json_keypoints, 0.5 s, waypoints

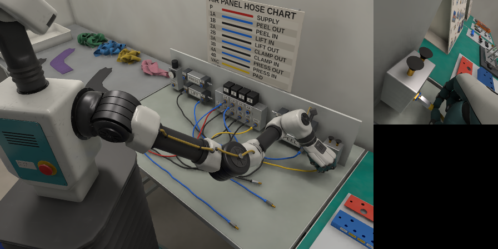R 335 -746 31, 11 -6 -99, -46 -89 0, 0, tips 17 39 108, 19 53 109, 7 45 62, -11 44 56, -22 42 50. Base. Camera -467 -501 854, 75 22 -63, 23 -97 -7
{"arm": {"points": [322.0, -738.3, 149.7, 339.4, -736.6, 30.6, 330.3, -754.4, 30.7], "thumb": [16.8, 39.5, 107.8], "index": [18.8, 53.4, 109.1], "middle": [6.6, 45.0, 62.1], "ring": [-10.5, 43.5, 55.7], "little": [-22.1, 42.0, 50.3]}, "base": [0.0, 0.0, 0.000]}

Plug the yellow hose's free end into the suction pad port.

{"arm": {"points": [312.1, -730.5, 147.2, 328.8, -727.8, 28.0, 319.6, -745.5, 28.0], "thumb": [20.7, 60.5, 92.8], "index": [22.8, 35.3, 95.2], "middle": [6.5, 44.3, 61.7], "ring": [-10.3, 42.9, 55.3], "little": [-21.7, 42.0, 50.2]}, "base": [-0.7, 0.7, -0.002]}
